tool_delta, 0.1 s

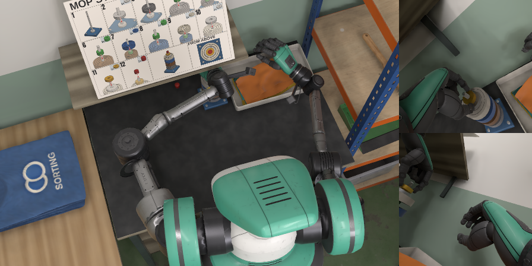R 147 1575 1011, -78 34 53, -24 -94 24, 20, tips 15 29 124, 21 64 125, 4 65 125, -12 64 122, -28 67 109. L -18 1537 910, -6 97 21, 35 22 -91, 17, tips 14 -23 125, 19 -66 125, 7 -44 69, -10 -41 63, -22 -41 56. Base. Camera 1709, -4 91 41, 100 4 0

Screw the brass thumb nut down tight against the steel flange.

R500500501t500500500i500500500m500500500r500500500l500500500 L499500501500500500506t495504499i501494500m500500499r500500500l501500499 B500500500
